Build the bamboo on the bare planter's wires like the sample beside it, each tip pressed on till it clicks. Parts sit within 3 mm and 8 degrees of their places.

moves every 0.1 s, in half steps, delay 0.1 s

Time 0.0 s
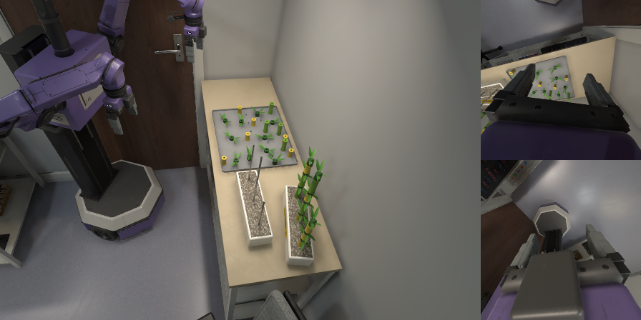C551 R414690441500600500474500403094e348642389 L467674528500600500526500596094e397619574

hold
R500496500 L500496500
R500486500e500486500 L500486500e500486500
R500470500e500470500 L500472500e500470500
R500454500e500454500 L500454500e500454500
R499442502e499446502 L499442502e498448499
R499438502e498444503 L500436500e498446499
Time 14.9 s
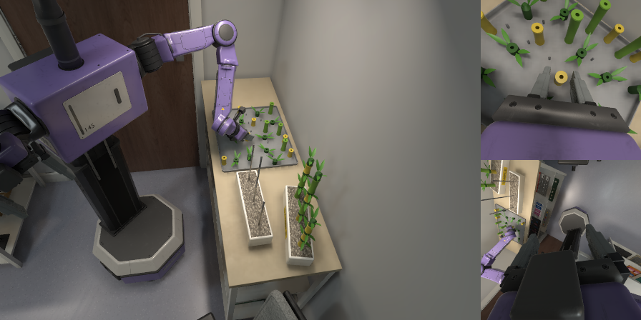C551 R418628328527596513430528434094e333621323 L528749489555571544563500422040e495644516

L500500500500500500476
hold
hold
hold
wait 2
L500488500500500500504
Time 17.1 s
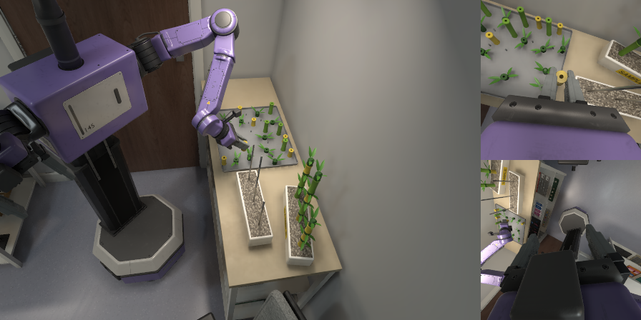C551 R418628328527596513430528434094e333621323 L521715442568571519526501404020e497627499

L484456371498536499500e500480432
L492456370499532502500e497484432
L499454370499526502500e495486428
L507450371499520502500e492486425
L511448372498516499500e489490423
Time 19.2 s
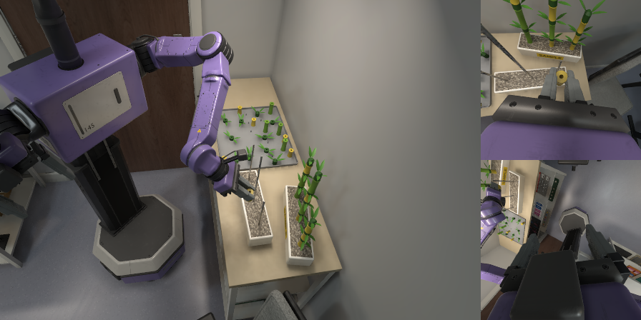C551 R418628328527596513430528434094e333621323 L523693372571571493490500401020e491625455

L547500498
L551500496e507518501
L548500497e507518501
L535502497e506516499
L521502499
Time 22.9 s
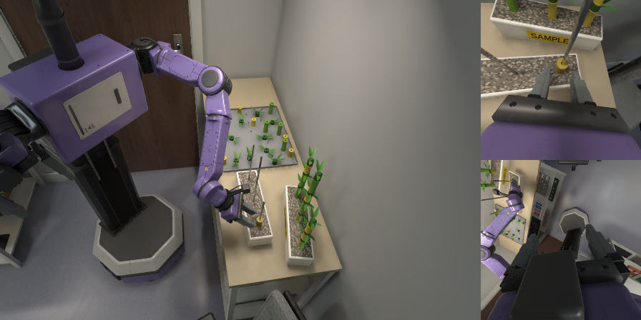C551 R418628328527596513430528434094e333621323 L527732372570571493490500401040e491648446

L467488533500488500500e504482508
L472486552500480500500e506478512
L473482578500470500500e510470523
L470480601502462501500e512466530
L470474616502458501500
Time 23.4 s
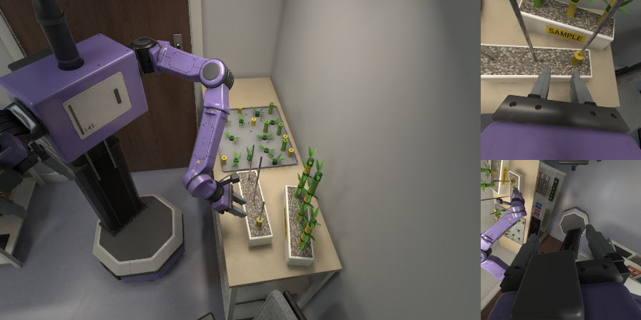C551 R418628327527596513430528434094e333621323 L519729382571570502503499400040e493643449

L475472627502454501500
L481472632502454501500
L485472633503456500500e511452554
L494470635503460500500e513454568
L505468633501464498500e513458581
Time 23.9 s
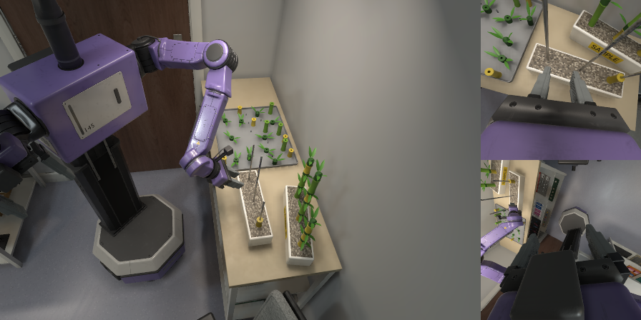C551 R418628328527595513430528434094e333621323 L515723409567571523533500406040e495633458

L522468631500472500500e512462598
L540468627e512472615
L560472618502496501500e509486631
L579478607502508501500e504506642
L593490595502520501500
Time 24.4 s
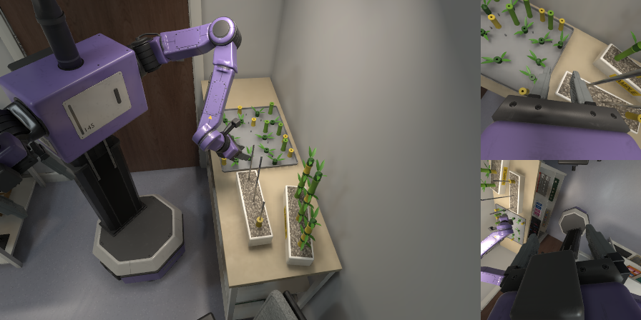C551 R418628328527595513430528434094e333621323 L522716436563571532546500411040e498626481

L602500587501530498500
L606512579501536498500
L606522575501540498500e466554635
L603532573500542500500e460560621
L602540574500542497500e456562605
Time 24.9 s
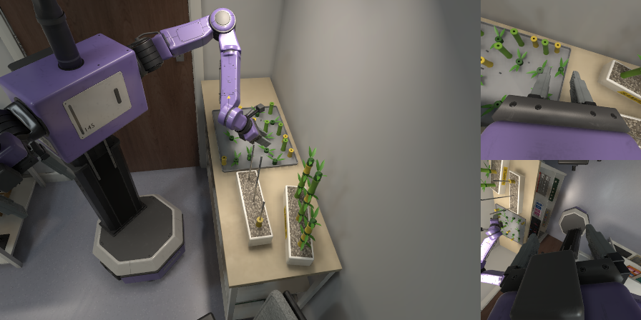C551 R418628328527595513430528434094e333621323 L544718454568571517524500403040e495633511

L598548573500542497500e458554584
L593554572500540497500e465546561
L581556565500534500500e474540543
L564554557500526500500e487524520
L544546544500518500500e495516509
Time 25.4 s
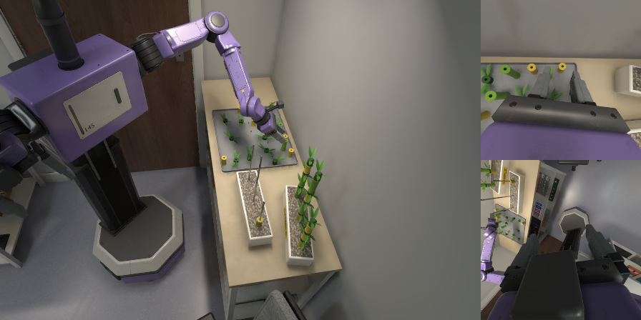C551 R418628328527595513430528434094e333621323 L564729469570571498496500400040e487644529

L530534530
L515518517
L507508508
L502502501
hold
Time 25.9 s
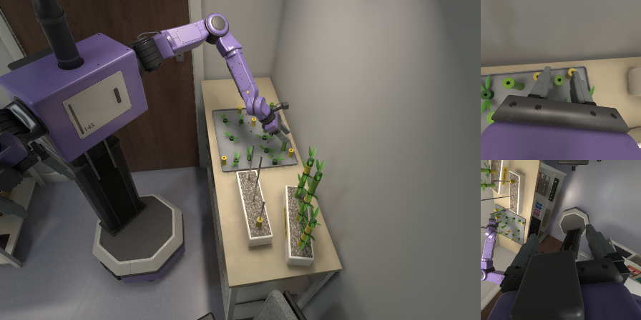C551 R418628328527596513430528434094e332621323 L569735474570571493490500400040e487646529

hold
L500510500
L500520500
L500534500500502500500
L500542500
L498542499
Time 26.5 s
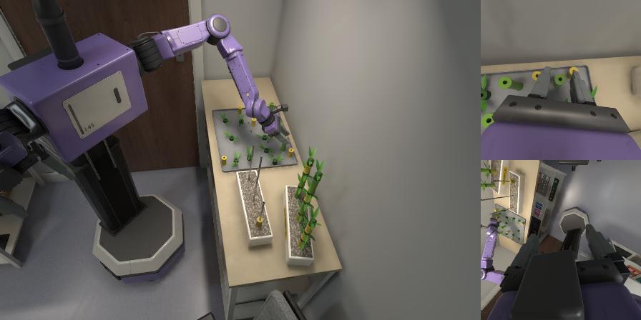C551 R418628328527596513430528434094e333621323 L569738474570571493490500401040e489646527

L500534500
L498520499
L500508500
hold
L500500500500500500477
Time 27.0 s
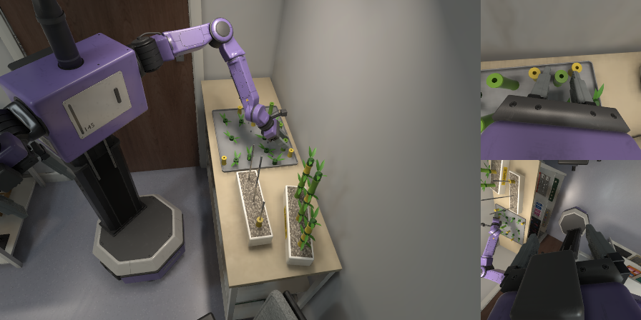C551 R418628328527596513430528434094e332621323 L569744474570571493489500401040e491646523

hold
hold
hold
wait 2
L499488502500500500504
L499478502
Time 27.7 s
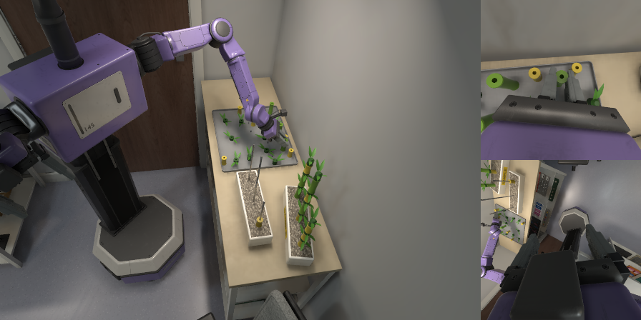C551 R418628328527596513430528434094e333621323 L569744474570571493489500401020e491646523

L497466498500498500500
L492462494500494500500
L479452484500488500500
L468440475500480500500
L455426463500472500500
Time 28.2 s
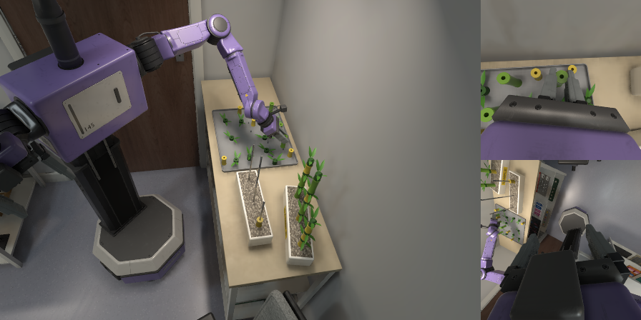C551 R418628328527596513430528434094e333621323 L567736472571571496494500400020e489645527

L444416454500468500500
L435408447501466498500
L432406444501466498500
L431404442502468501500e518454461
L433406440502472501500
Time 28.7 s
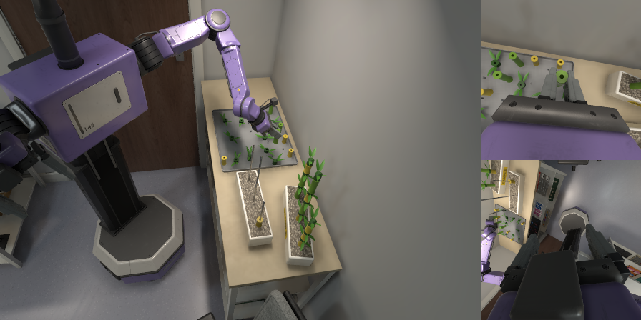C551 R418628328527596513430528434094e333621323 L555717462570570512517500401020e489640526

L436404435
L439402432
L444402429500504500500
L446404426500514500500e498452470
L453406420500524500500e496460476
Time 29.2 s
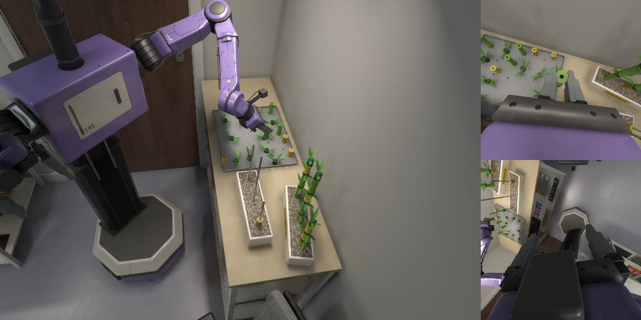C551 R418628328527596513430528434094e333621323 L541697448569571518525500403020e492628516

L458408417500532500500
L462414412500538500500
L463422411500538500500
L463442413500534500500
L467460421500528500500e503478464
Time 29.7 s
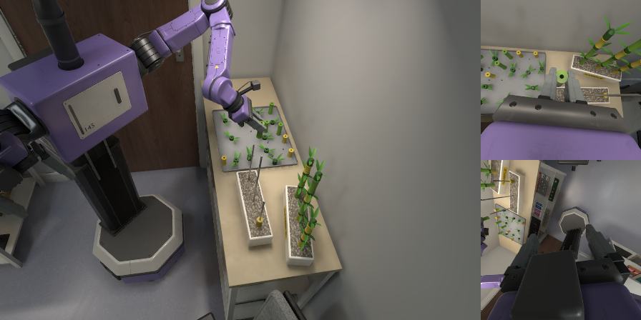C551 R418628328527596513430528434094e333621323 L532678430571570501501501400020e490619511

L473482436498518499500
L482498455497510500500
L488504476
L495504491
hold
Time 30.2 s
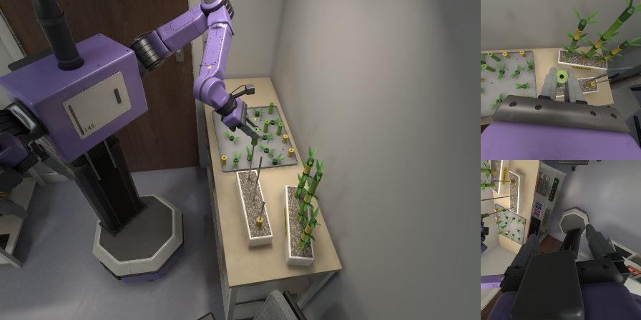C551 R418628327527596513430528434094e333621323 L527675419571570493490500401020e491615504

hold
hold
L502506501
L502512501502500501500
L502518501
L502518501
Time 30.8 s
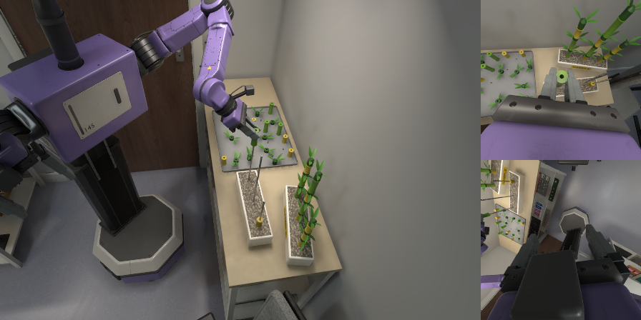C551 R418628328527596513430528434094e333621323 L527676419570571493490500401020e491615504

hold
L500506500
hold
hold
hold
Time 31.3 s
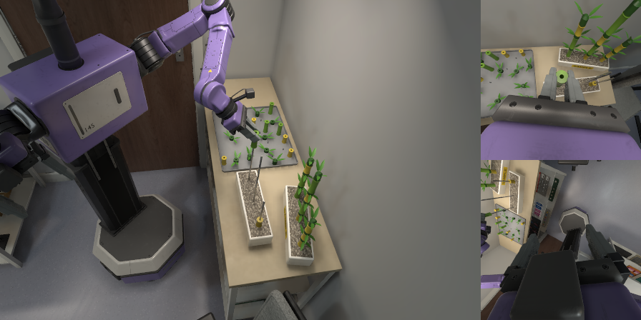C551 R418628328527596513430528434094e333621323 L527679419570571493490500401020e491616503

L500512500
L500528500
L500556500
L500578500e519528482
L499600502e524536476
L500612500e526542470
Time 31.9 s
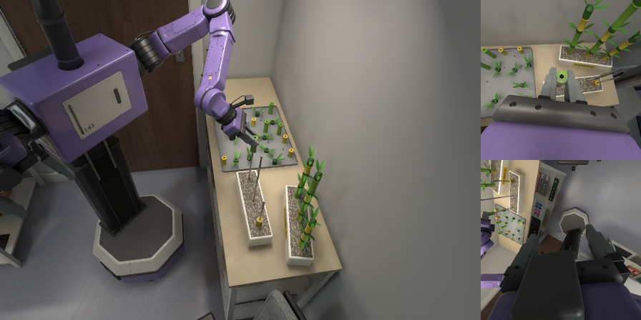C551 R418628328527596513430528434094e333621323 L527686419570571493490500401020e493618501

L499618502e525544464
L499618502
L499616502
L500614500e520548458
L499602502e516546459
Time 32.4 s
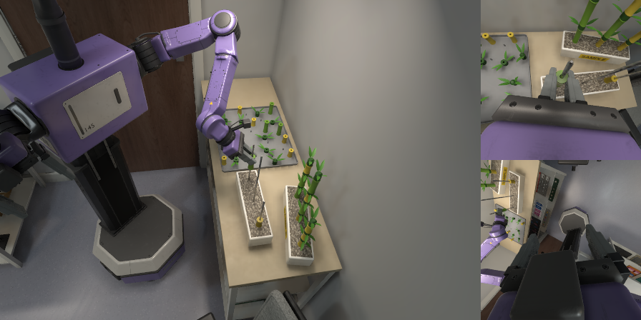C551 R418628328527596513430528434094e333621323 L528711419570571493490501400020e498627493

L500584500e513544470
L500558500
L499538502500500500516
L499520502
hold
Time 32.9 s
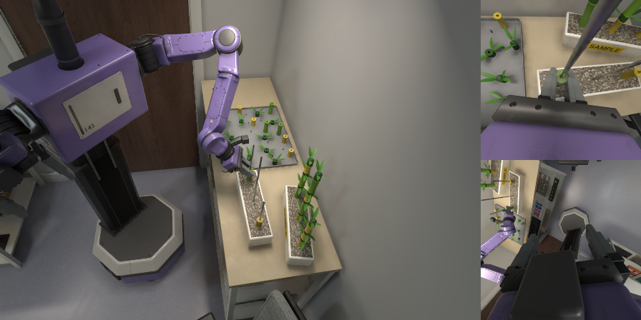C551 R418628328527596513430528434094e333621323 L528728419570571493490500401022e501635486

hold
hold
hold
L489496501
L476492502
L455486503
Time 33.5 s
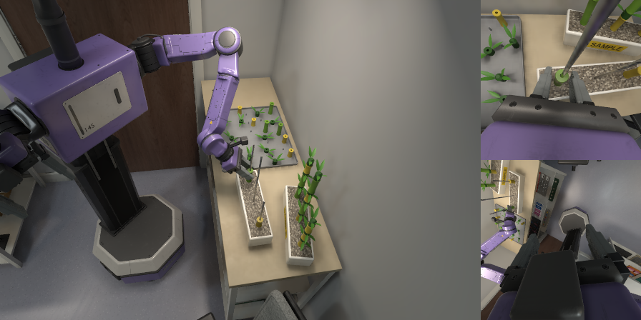C551 R418628328527596513430528434094e333621323 L527729419570571493490500400036e501636485

L442484506500500500504
L442484506e498494493
L454488507500498500500e500498497
L460492512500492500500
L459498527500486500500
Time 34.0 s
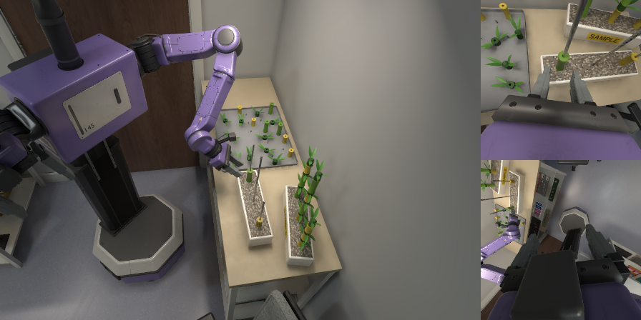C551 R418628328527595513430528434094e333621323 L516726420570571494491500400040e501634485

L456508547500478500500
L453516567500472500500e501506496
L455528587500464500500e503514500
L461536596500460500500e503522500
L470542594501456498500e505522494
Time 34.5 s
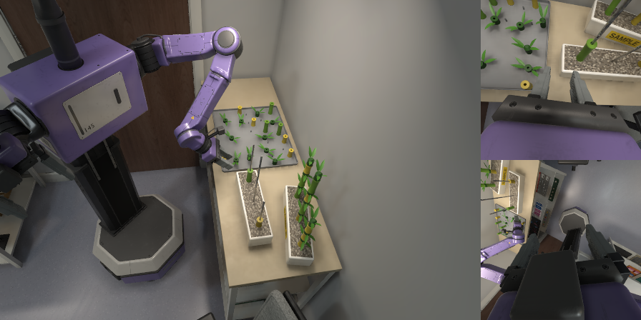C551 R418628327527595513430528434094e333621323 L506729433570571507510500400040e501635483

L479544582503458500500e505524491
L486544570503462500500e505522491
L490540555502468501500e504524498
L491534541500478500500
L494526528500486500500
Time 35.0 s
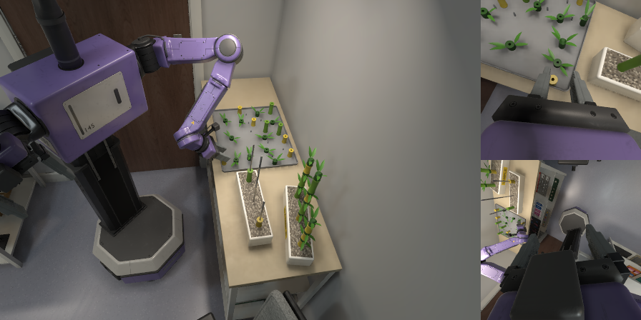C551 R418628327527596513430528434094e333621323 L503738449566571527537500407040e502640482

L495516516
hold
hold
hold
L500506500
L500514500
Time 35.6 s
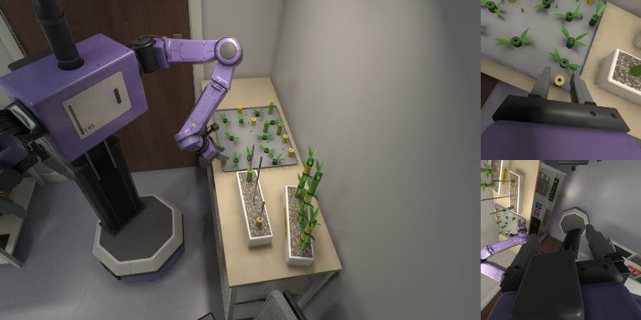C551 R418628328527596513430528434094e333621323 L502741452565571529541500409040e502642482

L500524500
L500530500
L501528498
L500522500
L500514500
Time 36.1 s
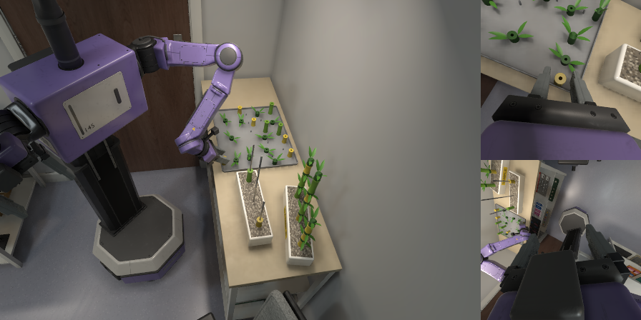C551 R418628328527596513430528434094e333621323 L502746452565570529541501409040e502645479

hold
L500502500
L500500500500500500477
hold
hold
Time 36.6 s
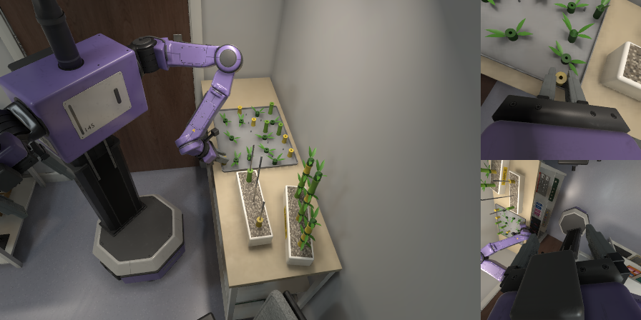C551 R418628328527596513430528434094e333621323 L502747452565571529541500409020e502646479

hold
hold
L500500500499500502496
hold
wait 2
L500488500500500500504e499496507
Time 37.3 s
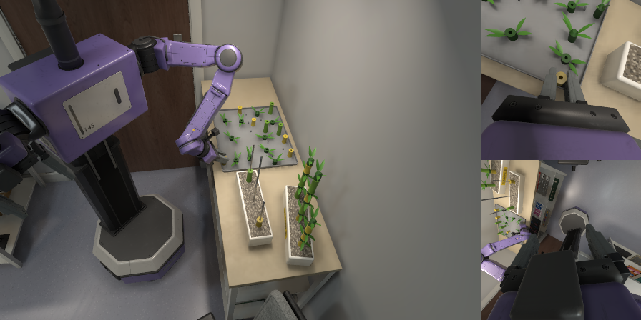C551 R418628328527596513430528434094e333621323 L502747452564571529541500409020e502646479

L500474500e499486512
L501462498e497476513
L503454492498498499500e497470513
L509438479501494498500e495462504
L514420463501490498500e493452499
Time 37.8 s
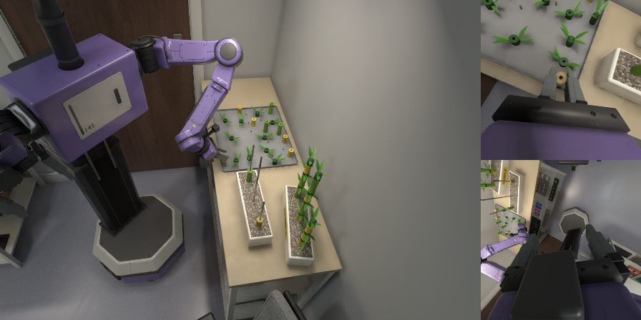C551 R418628328527596513430528434094e333621323 L502741451564571529541500409020e502642481

L519402449500488500500e488438496
L524390440500488500500e485432496
L526386437500490500500e482432494
L530384435e481438495
L532384436500502500500e480444500
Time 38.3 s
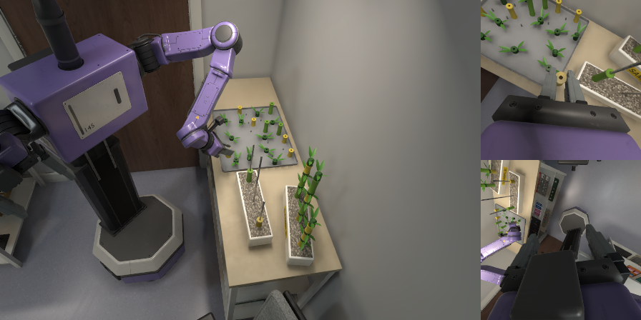C551 R418628328527596513430528434094e333621323 L507719439562571534548500413020e500630481

L535384436500510500500e481452508
L537386435500520500500e483460515
L540388435500526500500e487470520
L542390433500532497500e492480527
L542392433500538497500
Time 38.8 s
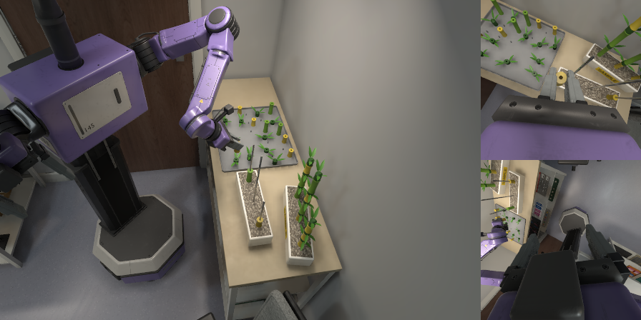C551 R418628328527596513430528434094e333621323 L514694425565571527538501408020e496619484

L543394432498542499500
L544396428500542500500
L543402422500542500500
L544412418498542499500e505510496
L543434419498538499500e508518486
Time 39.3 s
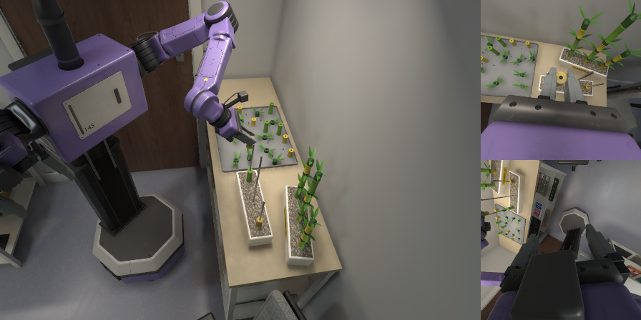C551 R418628328527596513430528434094e333621323 L524672409570571507509501400020e495617488

L540458425498532499500e510520477
L532482439498522499500e508516473
L524498456498514499500e506514476
L512504474
hold
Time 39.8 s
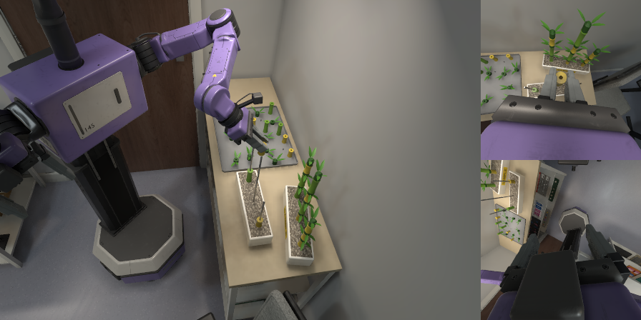C551 R418628328527596513430528434094e333621323 L531665396570571493491500400020e496620483

hold
hold
L500508503
L500516503
L500520503
